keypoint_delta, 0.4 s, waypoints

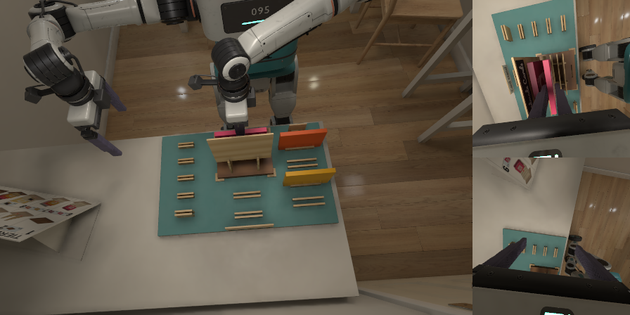R -376 625 344, 0 100 1, -7 -1 100, 128. L -42 659 344, 1 100 -7, -6 7 100, 19. Base. Camera 888, -7 93 37, 100 8 0

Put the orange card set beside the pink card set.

R500500500 L525456506500501507500501498 B500500500
